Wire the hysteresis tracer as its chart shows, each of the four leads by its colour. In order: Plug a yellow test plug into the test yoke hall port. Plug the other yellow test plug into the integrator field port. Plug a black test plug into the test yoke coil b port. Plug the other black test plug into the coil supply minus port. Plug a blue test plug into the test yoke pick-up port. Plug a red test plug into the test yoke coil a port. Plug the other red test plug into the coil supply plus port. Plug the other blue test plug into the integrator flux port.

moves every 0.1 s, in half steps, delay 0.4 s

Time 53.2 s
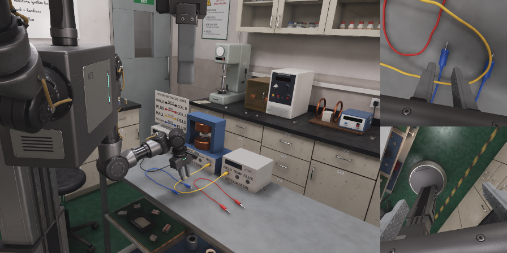C519 R496517354500600500499500400110e441455324 L499665538521597511431523432024e426628492

L506510513487500505500
L510522512475500509500
L511536506466500512500
L510544498470500512500
L507544495479500510500
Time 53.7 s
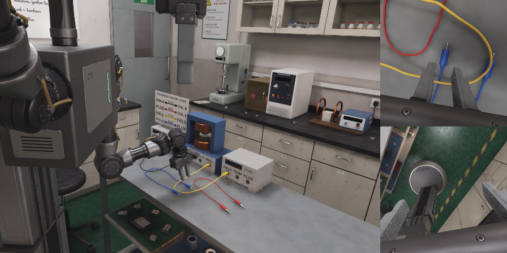C519 R496517354500600500499500400110e440455324 L499666539521597510430522431024e421629497

L501536496491500506500
L500526498
L500514498
hold
hold
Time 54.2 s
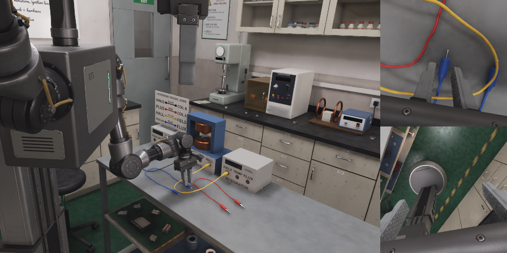C519 R497517354500600500499500400110e440455324 L501676539512599488429500429024e439627492

L500500500500500500476
hold
hold
hold
hold
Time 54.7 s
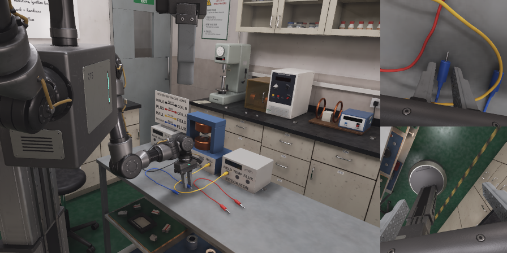C519 R496517354500600500499500400110e440455324 L501677539512599488430500429024e439627492

hold
L500484502509500496500
L501466506519496492500
L503454516532484484500
L507450525540472474500
L508448533539460468500
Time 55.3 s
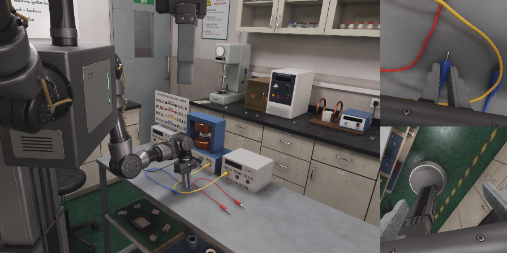C519 R496517354500600500499500400110e440455324 L501677539512598488430500429012e439627492

L509450549524440467500
L509460572506420468500
L510474590495406471500
L512488595489402476500
L512494595488402478500
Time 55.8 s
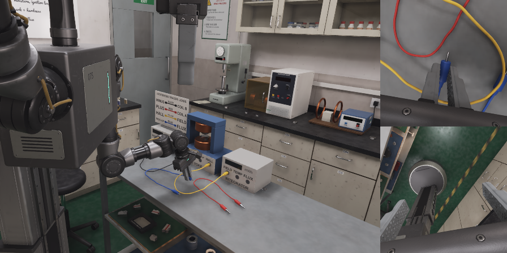C519 R496517354500600500499500400110e441455324 L502667543526595517444528422012e418629504

L510498596486404480500
L512502589479410484500
L517510580468420490500
L523518559457442496500
L526522542455464500500
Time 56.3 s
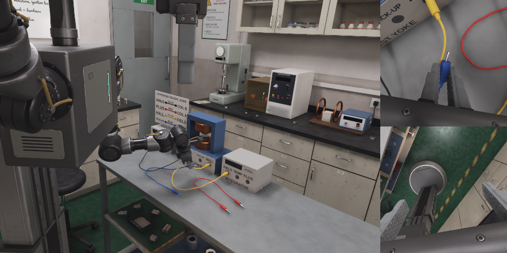C519 R496517354500600500499500400110e440455324 L505661563526590536519532407012e416625530

L525522524466486502500
L517516515482498501500
L507508507
L500502502
L500500500500500500500
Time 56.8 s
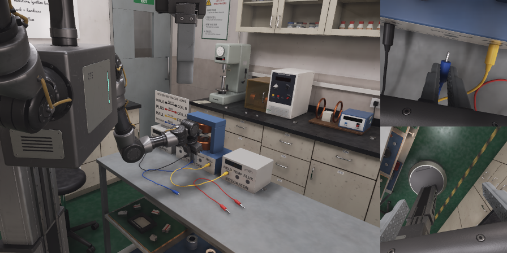C519 R496517354500600500499500400110e440455324 L509664581514597521571505429012e440624526

L500500500
hold
L502500502502500498500
L503500506503500495500
L506498509
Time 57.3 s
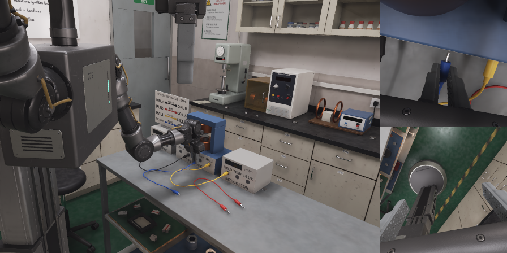C519 R496517354500600500499500400110e440455324 L511667583513598513571500430012e447622525

L510498512504500497500
L515498514
L515500516502500500500
L517498517
L517498517
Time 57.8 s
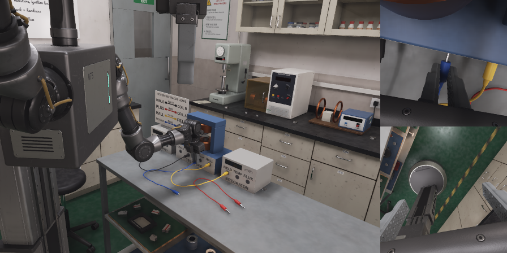C519 R496517354500600500499500400110e440455324 L512667584515598514572499430012e447623525

L517498517
L515498516
hold
hold
hold
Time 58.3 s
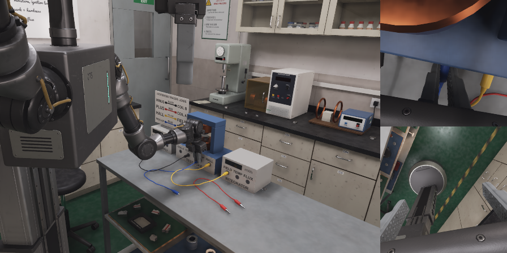C519 R496517354500600500499500400110e440455324 L514667586514598514572500430012e450621527

L505498505
L500498500
L500498498
L500498498
hold
hold
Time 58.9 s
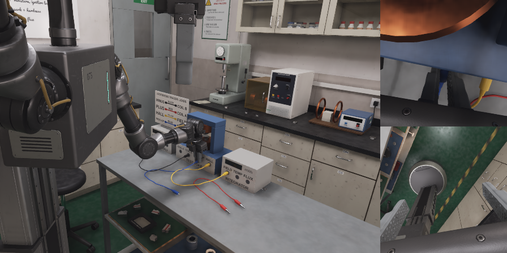C519 R496517354500600500499500400110e440455324 L515667586514598514572500430012e451621527

hold
L500500500500500500500
hold
hold
hold
L500500500500500500512
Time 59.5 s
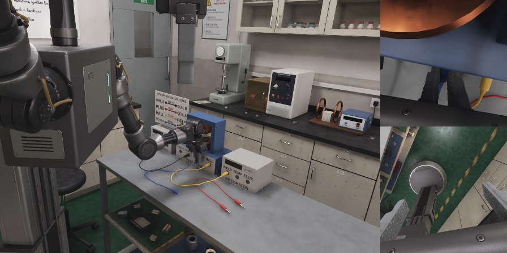C519 R496517354500600500499500400110e440455324 L515667586515598515572500430012e450621526

hold
hold
hold
L497492496
L495476493
L498460478500506500500
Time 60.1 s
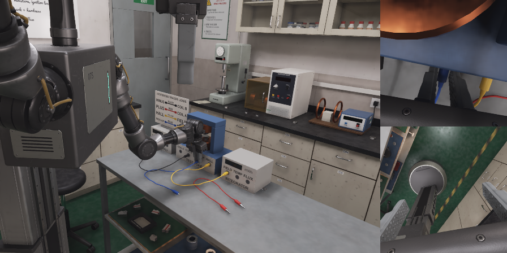C519 R496517354500600500499500400110e440455324 L515667586515598515572500430024e450621527

L512450445500518500500
L526456410500536500500
L539476383498558500500
L547494371498574502500
L553506366498582502500
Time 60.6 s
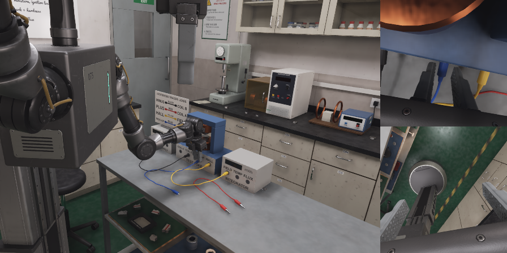C519 R496517354500600500499500400110e440455324 L515663585515598515571500430024e449622527

L555508368500584502500
L557510369498586500500
L565508376498586502500
L576508384498588502500
L586508393500590502500
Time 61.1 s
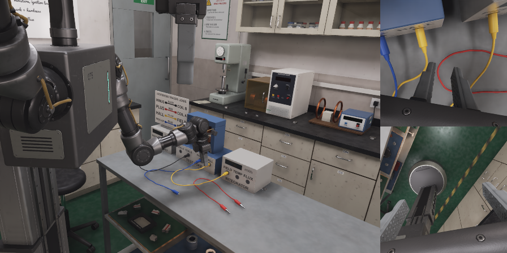C519 R496517354500600500499500400110e440455324 L523658558519598507530501405024e449624516

L591508400500590500500
L585510409500584500500
L571512422500570500500
L550516440500554500500
L528520464500536500500
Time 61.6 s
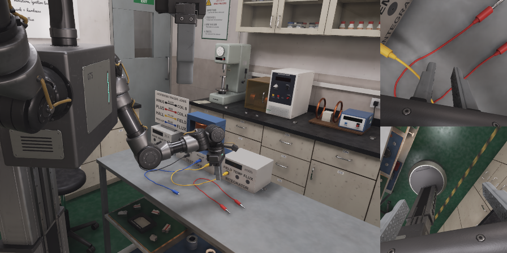C519 R496517354500600500499500400110e440455324 L540660529516598492458500409024e461621504

L511520484500522500500
L503512495
L500504500500502498500
hold
hold
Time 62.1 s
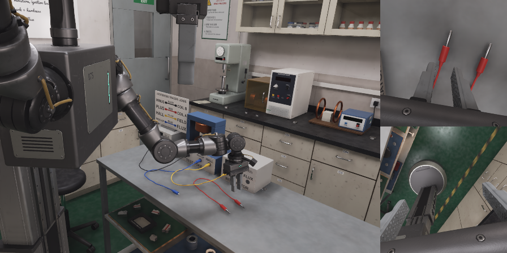C519 R496517354500600500499500400110e440455324 L555664511509599485417499445024e475612502

L504518497
L505538495
L505552495
L505552495
L503542495
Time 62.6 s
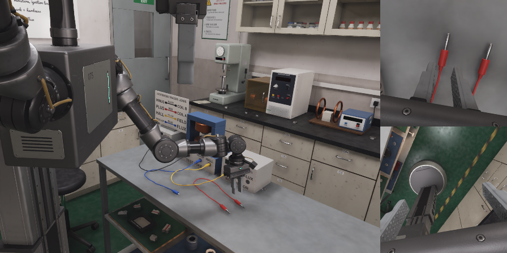C519 R496517354500600500499500400110e440455324 L556665511509598485414500448024e475612502

L503526495
L502512498
hold
hold
L500500500500502500476
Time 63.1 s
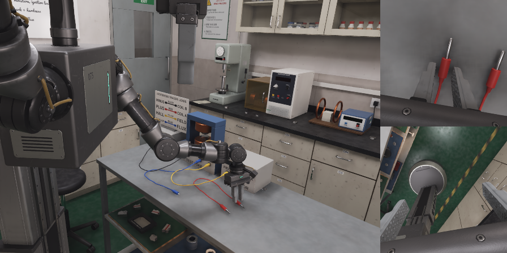C519 R496517354500600500499500400110e440455324 L557676509509598485414500448024e477611504

hold
hold
hold
hold
hold
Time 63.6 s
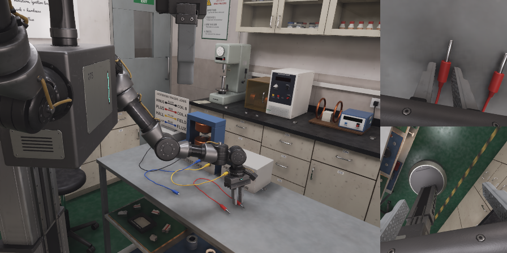C519 R496517354500600500499500400110e440455324 L557678509509598485414500449024e477611504

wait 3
Le498502490
hold
L500492500
L498474500500500500500
L492450510500494500500
L475424527500486500500
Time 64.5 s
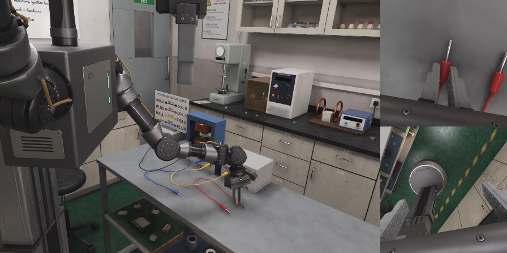C519 R496517354500600500499500400110e440455324 L557678509509598485414500449012e477611504

L449422554500472500500
L423446579498454500500
L404478595498440500500
L395492603498434500500
L391496604500432502500e417536524
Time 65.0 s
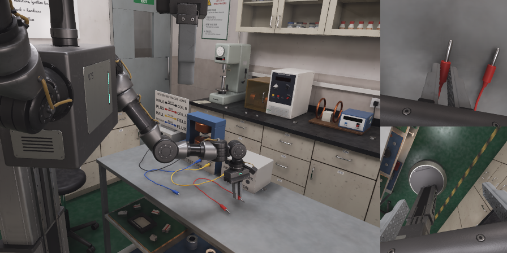C519 R497517354500600500499500400110e440455324 L556669511510598485416500446012e475613502

L393498601500432502500
L391498602500432502500
L391496602500432502500
L391496604500432502500
L394496607500432502500
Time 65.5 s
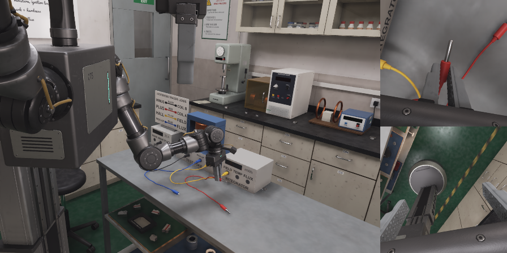C519 R496517354500600500499500400110e440455324 L534661533516598490449500414012e457622503

L398498610500434500500
L403496614500434500500
L410498616500434502500
L415496624502434502500
L419498623502438502500
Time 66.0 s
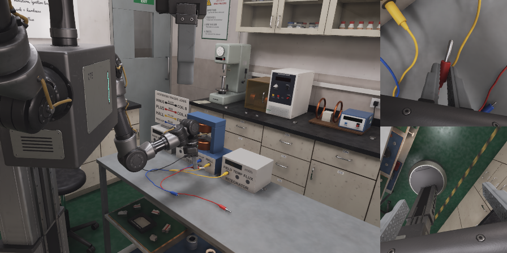C519 R496517354500600500499500400110e440455324 L508660557519598500504499400012e441627509

L423502624500444502500
L443512612500458502500
L472528593500474500500
L500538565
L514534540
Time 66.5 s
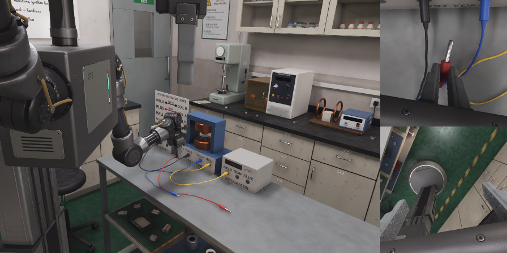C519 R496517354500600500499500400110e440455324 L486659586516598510556500417012e435626520

L513522518502500502500
hold
hold
hold
hold
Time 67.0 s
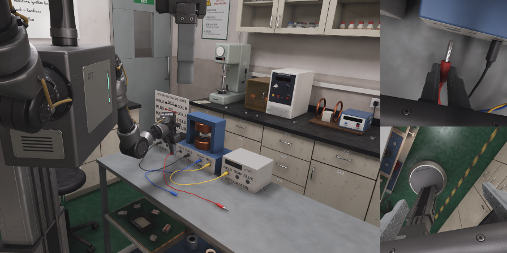C519 R496517354500600500499500400110e440455324 L480665606513598512572499430012e441623530

hold
hold
L502500500
hold
hold
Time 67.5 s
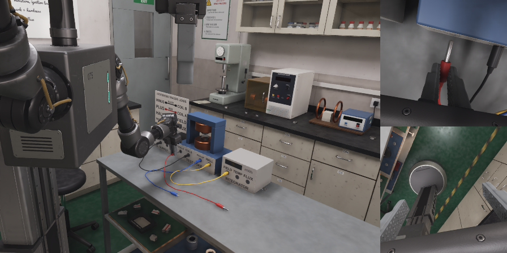C519 R496517354500600500499500400110e440455324 L481667607513598513572500430012e441622531

L500500502
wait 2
L502500502
L505500505
L510498512
L515498516
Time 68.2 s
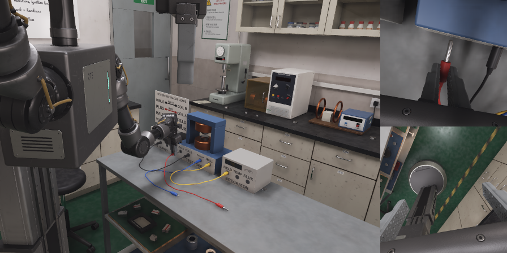C519 R496517354500600500499500400110e440455324 L481667607513598513572500430012e441622531

L518500519
L518500519
L520500521
L522500522
L523500524
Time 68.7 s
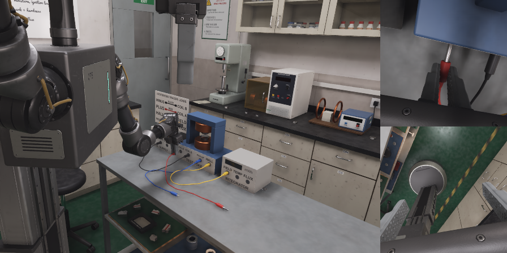C519 R496517354500600500499500400110e440455324 L483666609513598513572500430012e443621533

L525500526
L520500521
hold
hold
hold
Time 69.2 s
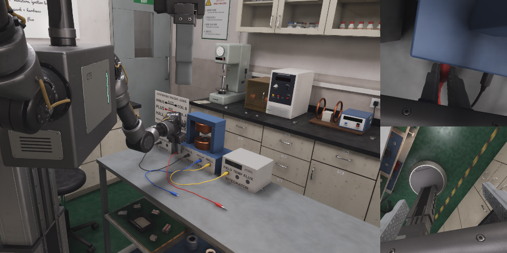C519 R496517353500600500499500400110e440455324 L486666613512599512572500430012e447618537

hold
L507500507
L500500500
L498500498
L500500498
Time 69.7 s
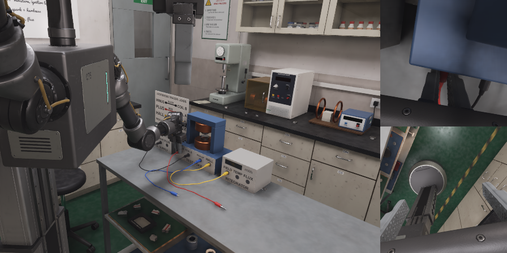C519 R496517353500600500499500400110e441455324 L487666613511599512572500430012e448618539

hold
hold
hold
L500500500500500500500
hold
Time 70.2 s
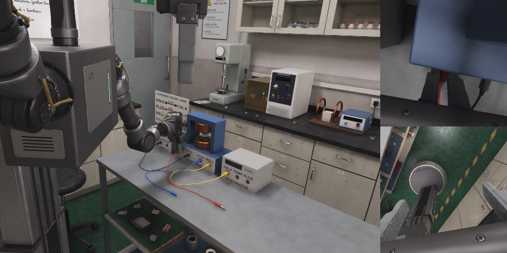C519 R497517354500600500499500400110e440455324 L487667613512598513572500430012e447619537

hold
hold
L498500500500500500512
hold
hold
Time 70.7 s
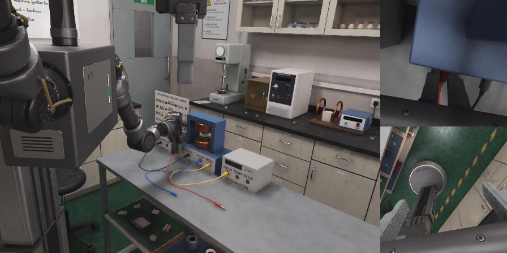C519 R496517354500600500499500400110e440455324 L487667613512598513572500430012e447618537

hold
L500492498
L497478492
L500462476500504498500
L510450443500510498500
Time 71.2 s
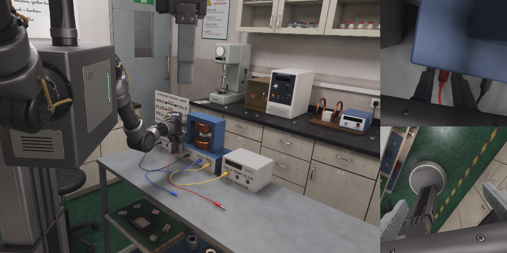C519 R496517354500600500499500400110e440455324 L487667613512598513572500430024e447618537

L530454407500522500500
L548472383500538500500
L558494371498550500500
L561506369498556500500
L561508369498558500500
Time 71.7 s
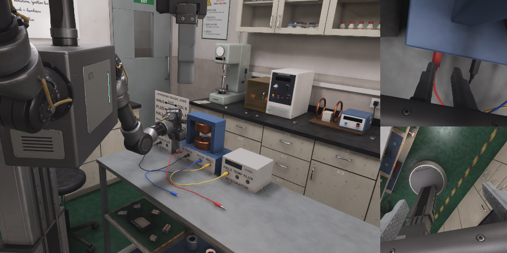C519 R496517354500600500499500400110e440455324 L488659607514598513569500427024e444620535

L559508369500560500500
L561506369500560500500
L561508367500560500500
L561506369498560500500
L561506369498560500500
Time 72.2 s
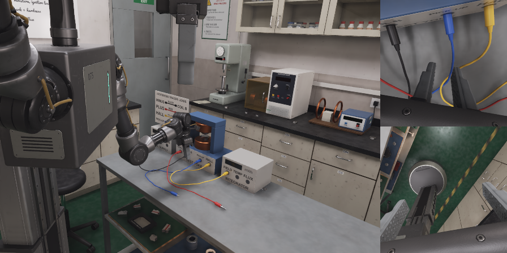C519 R496517354500600500499500400110e440455324 L501658576517598506533500406024e441625520

L561506369498560500500
L561508367500560500500
L559506369500558498500
L558506373500558498500
L553508380498554500500
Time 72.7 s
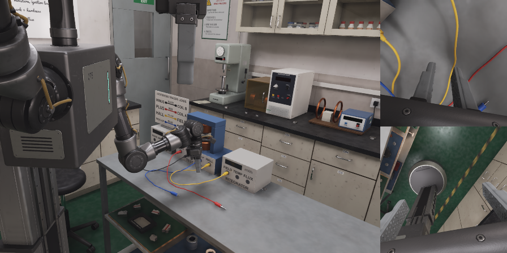C519 R496517354500600500499500400110e440455324 L516660544517599497483500401024e443626507

L544512398498546500500
L537516424498536500500
L521520458500524498500
L510518480500514498500
L501512494
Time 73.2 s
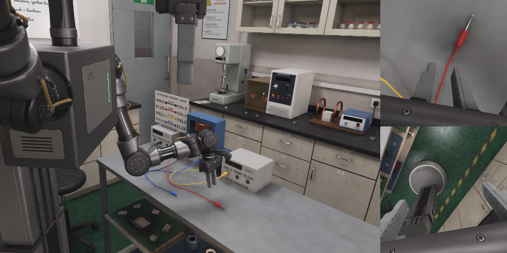C519 R496517354500600500499500400110e440455324 L529662513513599490439500420024e449625497

L500504498500502500500
hold
hold
L502520500
L504540497
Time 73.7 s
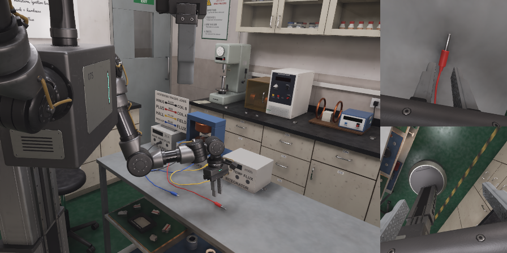C519 R496517354500600500499500400110e440455324 L533665505512598487428500431024e452624493

L505554495500502500500
L505552495
L505540495
L504526497
L502512498
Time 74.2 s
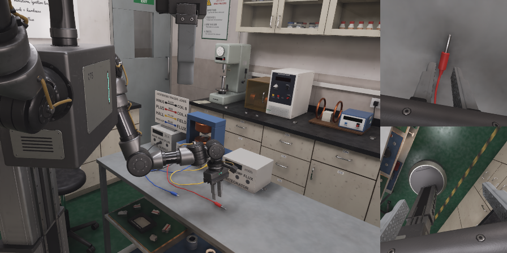C519 R496517354500600500499500400110e440455324 L534670504512599488428500431024e452624494

hold
hold
L500498500500500500476
hold
hold
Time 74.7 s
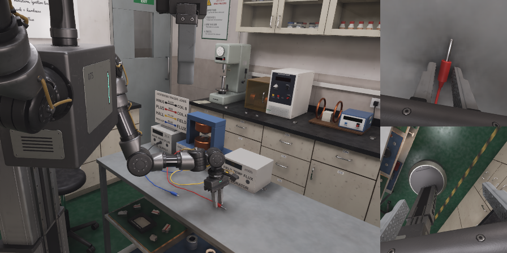C519 R496517354500600500499500400110e440455324 L535678503512599488427500432024e452624494

hold
hold
hold
hold
hold
L500484500
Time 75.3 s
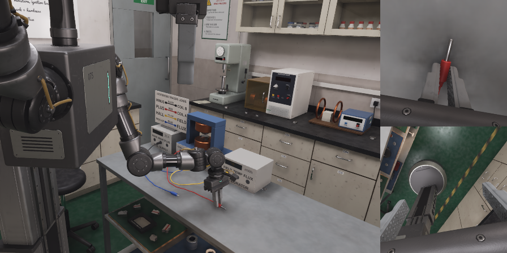C519 R496517354500600500499500400110e440455324 L535678503512599488427500432012e452624494

L497462505500498500500
L485434519500494500500
L471420542498486500500
L450436572498476500500
L435462598500464500500
L423488614500456502500
L422494618500454500500e456512528
L422498618500452500500
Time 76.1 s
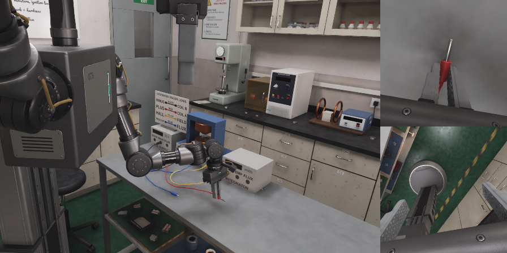C519 R496517354500600500499500400110e440455324 L532667507513598488430500429012e451624494

L422498616500450500500
L422498616500450502500
L420498617500450502500
L422498618502452502500
L422496618502452500500
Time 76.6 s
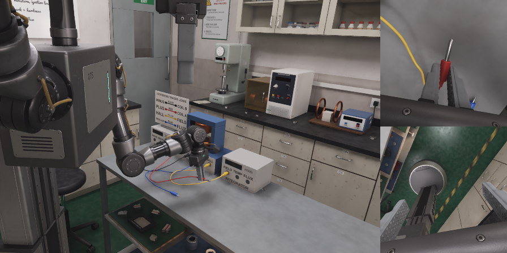C519 R496517354500600500499500400110e440455324 L515661533517598492458500409012e442627498

L420496619500450500500
L420496617500450500500
L420496617500450502500
L421498614502452502500
L422498616502452502500
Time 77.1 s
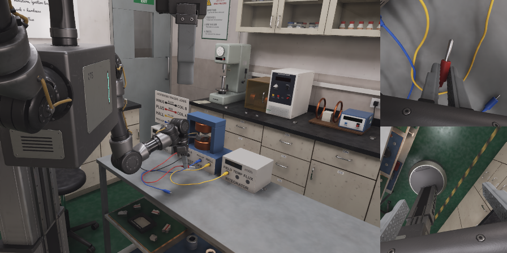C519 R496517354500600500499500400110e440455324 L495660563519598500502500400012e437628507

L422496616500452500500
L420496617500450500500
L421496614500452500500
L426502615502460502500
L437508609502468502500
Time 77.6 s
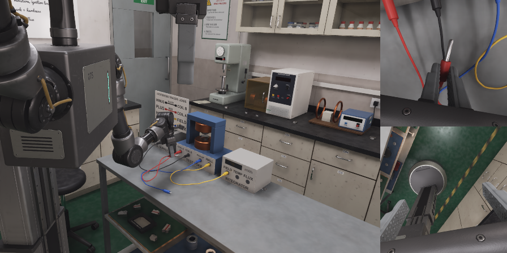C519 R496517354500600500499500400110e440455324 L477660589517598507538500407012e436627518

L463524594502480502500
L490536575500490502500
L510536545
L515526524
L512512508502500500500
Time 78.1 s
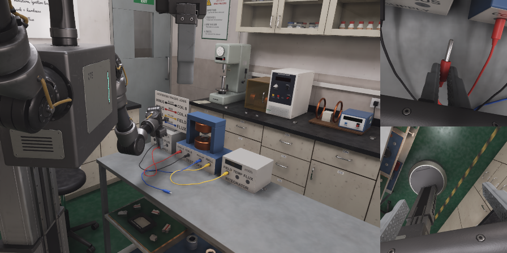C519 R496517354500600500499500400110e440455324 L460660616514598512568499427012e436621536

hold
hold
hold
hold
L500502502
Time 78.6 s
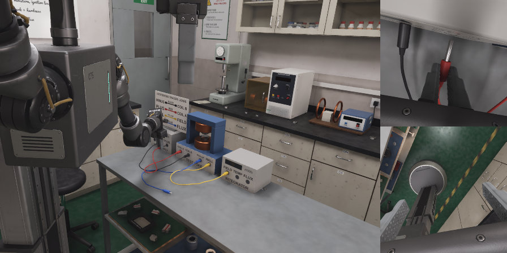C519 R496517354500600500499500400110e440455324 L460667628513598513572500430012e440617544

L503500506
L508498513
L515498516
L518500519
L520500519
